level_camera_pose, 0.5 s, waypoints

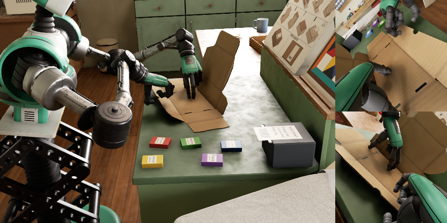R -53 533 1250, 12 99 7, 89 -14 44, 30, tips 16 16 107, 16 78 108, 6 44 74, -10 40 66, -22 39 60. L 55 552 1395, 3 100 -2, -13 2 99, 96, tips 15 13 123, 24 -106 124, 7 -108 125, -10 -40 66, -21 -39 60. Base. Camera 567, -2 42 91, 100 5 0
R487633563512599507589486544030t500500500i500500500m500500500r500500500l500500500 L514638599503600498487502599096t500500500i500500500m500500500r500500500l500500500 B500500500

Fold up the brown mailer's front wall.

R487640563512599507589486544030t500499499m500500499l501500500 L513642599500600503488497599096t499502499m501506503l500499500
